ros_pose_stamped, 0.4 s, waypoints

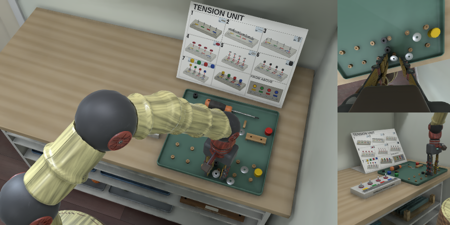R 535 -187 34, 0 1 -100, 7 -100 -1, 37. Camera 35 -401 1153, 44 35 -83, 60 -80 -3
pose: {position: {x: 0.5350, y: -0.1868, z: 0.0342}, orientation: {x: -0.999, y: -0.036, z: -0.001, w: 0.004}}
gripper: {position: 0.0375}

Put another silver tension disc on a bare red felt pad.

pose: {position: {x: 0.5346, y: -0.1870, z: 0.0278}, orientation: {x: -1.000, y: -0.029, z: -0.002, w: 0.002}}
gripper: {position: 0.0205}
